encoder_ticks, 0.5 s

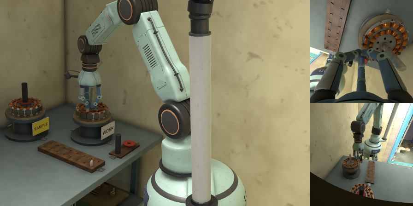R joints 44 25 99 7 52 74, 358 -345 180, 0 1 -100, -52 -85 -1, 2, tips 0 -7 146, 7 5 145, -11 6 146. Torso joints 288. Base. Camera 6 1157 806, 5 -93 -37, -99 -8 7
2546,2334,3171,2125,2636,2888,2,0,-7,146,7,5,145,-11,6,146,288,0,0,2048

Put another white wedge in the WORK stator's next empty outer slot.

2549,2350,3145,2122,2644,2925,0,0,-1,143,0,-3,140,-11,6,146,288,0,0,2048
